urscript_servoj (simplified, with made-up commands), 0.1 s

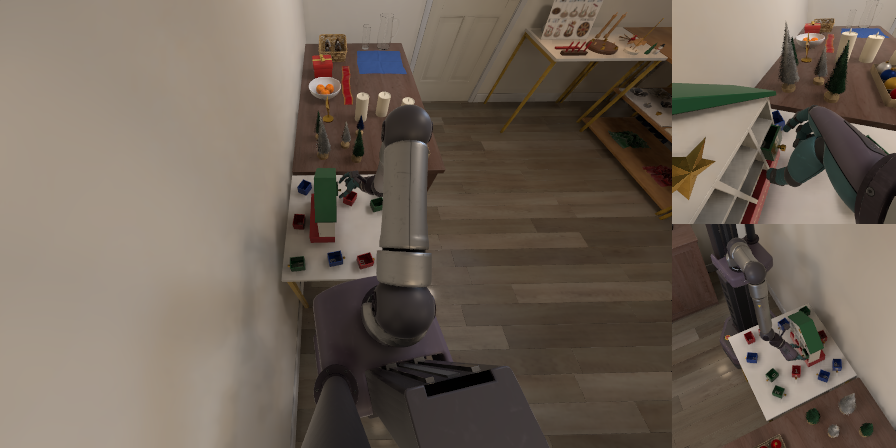R joints 14 65 -2 94 -62 -41 79, 624 1 148, 10 62 -77, 99 -17 0, 44, tips 15 6 124, 16 87 126, 6 44 70, -10 40 61, -22 40 55. Torso joints 806. Base. Camera 9 140 934, 49 -9 -87, -19 -98 0
servoj([0.2409, 1.1407, -0.0435, 1.6355, -1.0882, -0.7144, 1.3777])
rq_move(137)
set_thumb([0.015, 0.006, 0.124])
set_index([0.016, 0.087, 0.126])
set_middle([0.006, 0.044, 0.070])
set_ring([-0.010, 0.040, 0.061])
set_little([-0.022, 0.040, 0.055])
set_torso([0.806])
set_base([0.000, 0.000, 0.0000])

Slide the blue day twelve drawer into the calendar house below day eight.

servoj([0.2490, 1.1307, -0.0408, 1.6940, -1.0615, -0.7498, 1.3286])
set_index([0.015, 0.087, 0.126])
set_middle([0.006, 0.044, 0.073])
set_ring([-0.010, 0.040, 0.063])
set_little([-0.022, 0.039, 0.058])
